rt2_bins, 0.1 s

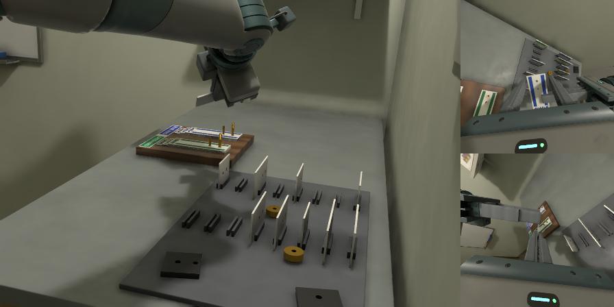R 573 -283 175, 20 84 -51, 24 -55 -80, 1. L 623 -265 192, 24 -54 -80, -21 -84 51, 63. Base. Camera 292 -1109 338, 33 89 -30, 94 -33 6

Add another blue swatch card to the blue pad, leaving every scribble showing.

0 128 128 128 128 128 128 254 128 128 128 128 128 128 166 128 128 128
